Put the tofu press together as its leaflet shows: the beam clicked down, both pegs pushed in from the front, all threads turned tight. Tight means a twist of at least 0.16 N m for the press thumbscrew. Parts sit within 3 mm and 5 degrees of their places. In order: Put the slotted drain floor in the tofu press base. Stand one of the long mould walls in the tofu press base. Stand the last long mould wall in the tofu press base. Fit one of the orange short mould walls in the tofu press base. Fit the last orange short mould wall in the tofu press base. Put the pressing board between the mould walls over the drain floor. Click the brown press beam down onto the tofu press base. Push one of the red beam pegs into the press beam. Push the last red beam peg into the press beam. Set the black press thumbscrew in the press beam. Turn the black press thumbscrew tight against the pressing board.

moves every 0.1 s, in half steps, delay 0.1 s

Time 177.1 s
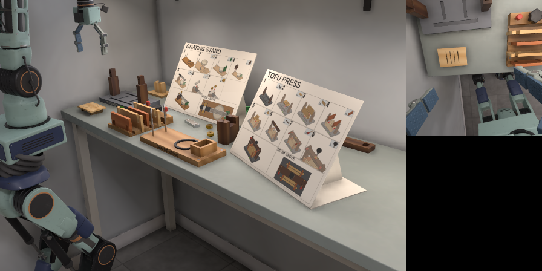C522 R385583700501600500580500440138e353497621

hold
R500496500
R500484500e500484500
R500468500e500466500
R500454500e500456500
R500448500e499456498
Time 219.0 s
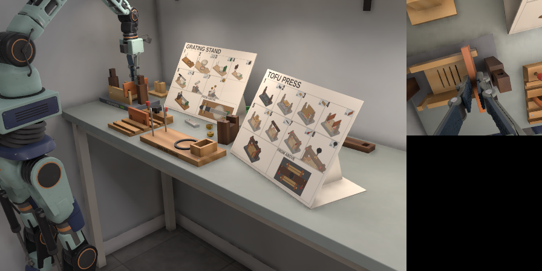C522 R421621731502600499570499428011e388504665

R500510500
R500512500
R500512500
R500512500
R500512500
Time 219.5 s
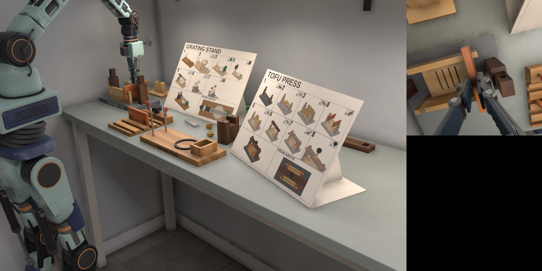C522 R421624731502600499570498428011e388506666

R500512500
R500510500
R500510500
R500510500
R500512500
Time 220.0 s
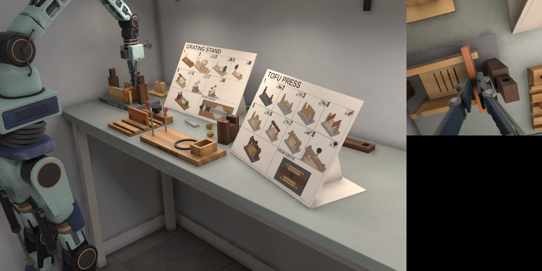C522 R421627731502600499570498428011e389507667

R500512500
R500512500
R500510500
R500510500
R500500500
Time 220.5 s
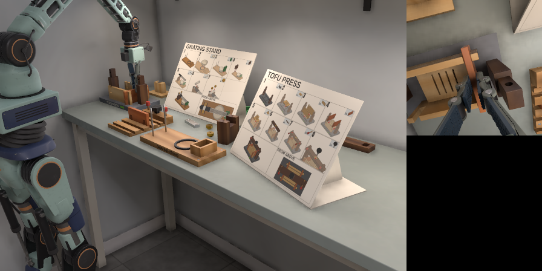C522 R421629731501600499570498428011e390509668

hold
hold
hold
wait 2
R499500498500500500510
R499500498500502500506
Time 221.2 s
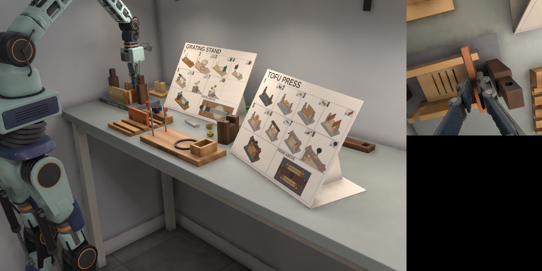C522 R421629731502600499570498428011e389509668

hold
hold
R500494500
R500478500
R497460497500498500500
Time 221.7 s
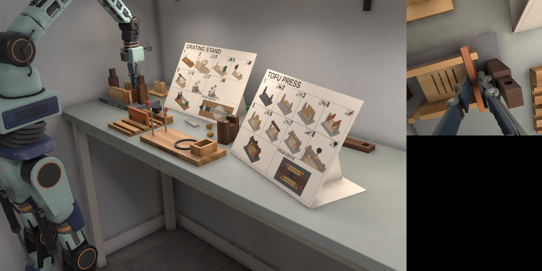C522 R421629731502600499569498428017e389508668

R484444489500494500500
R468442477500488500500
R456454460500478500500
R454476450500468500500
R463488451498462501500
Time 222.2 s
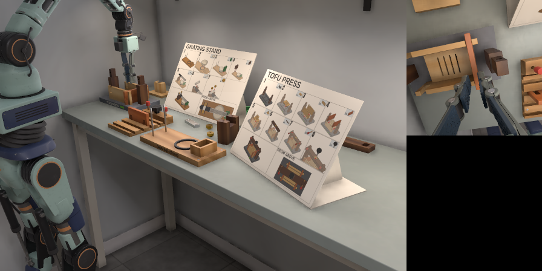C522 R415616726502600500576499435017e384498660

R470494452498462501509
R475498452498462501500
R476498450499460503500
R478498449499462503500
R480500450498464501500
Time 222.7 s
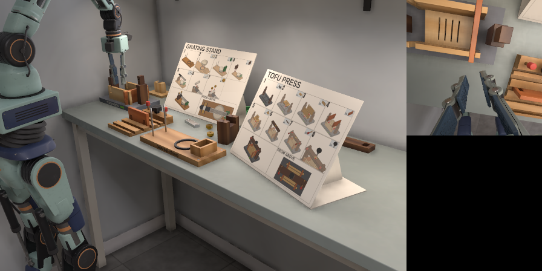C522 R406615712502600500594498466026e382489650

R482502449498462501500
R484502448498462501500
R485500445498462501500
R486500447500462500500
R487502447501462502500
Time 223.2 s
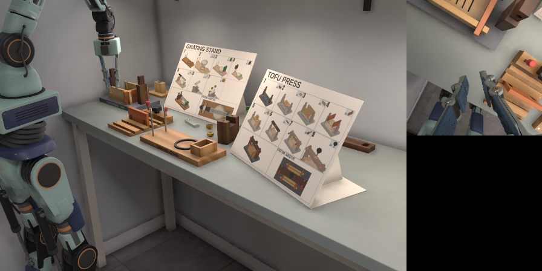C522 R402615698502600500600498501026e380483641

R487502447499462503500
R489502446498464501500
R489504446498462501500
R489506444498462501500
R492506447500464500500
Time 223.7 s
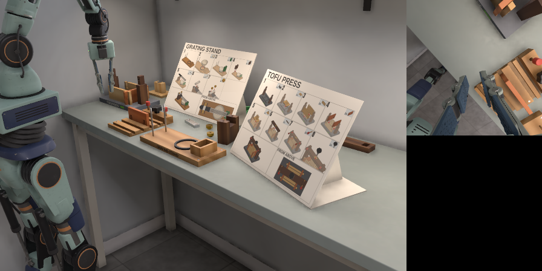C522 R398616683501600500593499536026e378479632

R492508442500462500500
R492512438500466500500
R492520436500474500500
R492526442498482501500
R494530461498490501500
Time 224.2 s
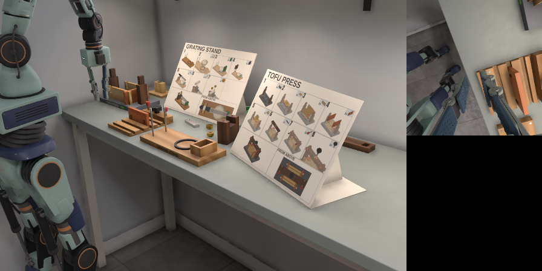C522 R396619667501600500577499563026e375476624

R498526481
hold
hold
hold
R500500500
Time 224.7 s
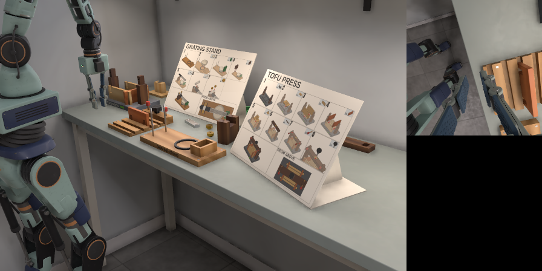C522 R395624662501600500574500567026e378477624

B501499500
B506494500
B513487500
B521479500
B526473500
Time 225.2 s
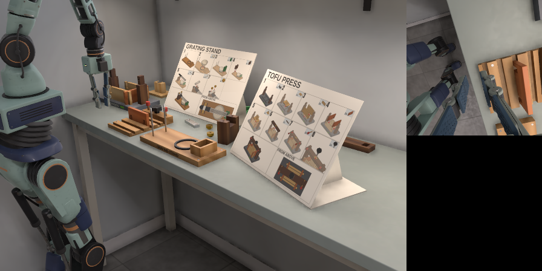C522 R400624663501600500574500567026e381477625

B530469500
B531468500
B530469500
B527472500
B523477500
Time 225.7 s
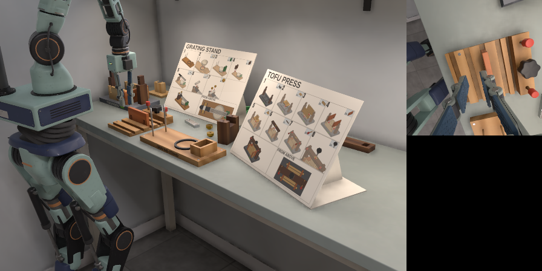C522 R423624666501600499574500567026e404477628

B516484500
B508492500
hold
hold
hold
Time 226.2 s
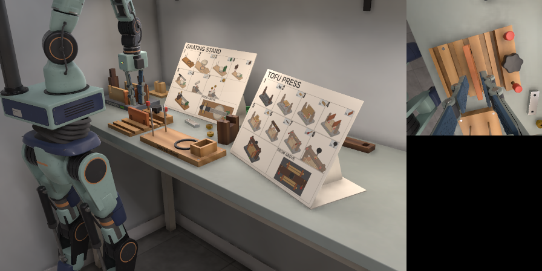C522 R431624667501600499574500567026e414477630

hold
R500502500
R500512500
R500526500
R500536500
R499538498
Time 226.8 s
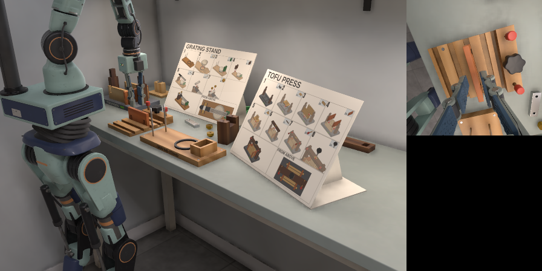C522 R431627667501600500574500567026e416479632

R499534498
R500524500
R500512500
R500504500
hold
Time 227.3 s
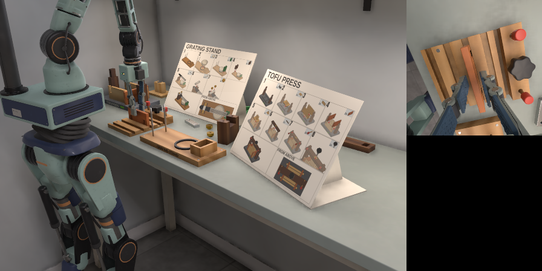C522 R431634667500600500574500567026e421483639

R500500500500500500474
hold
hold
hold
hold
